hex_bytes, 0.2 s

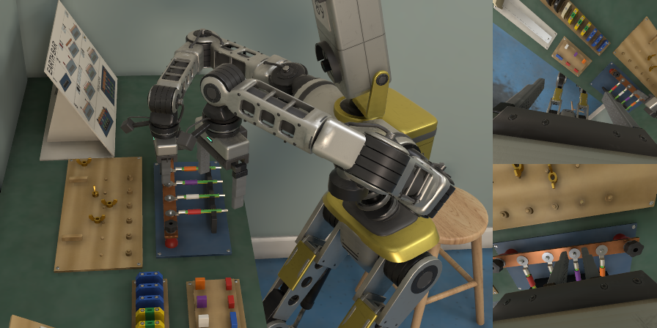R -149 1079 1452, -1 100 0, -20 0 98, 26. L -12 840 1108, 0 100 0, -54 0 84, 110. Base. Camera 1152, 2 58 81, 100 -4 0

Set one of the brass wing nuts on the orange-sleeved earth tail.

9968757A87F17F63FAC3E800800800800800800000800800800
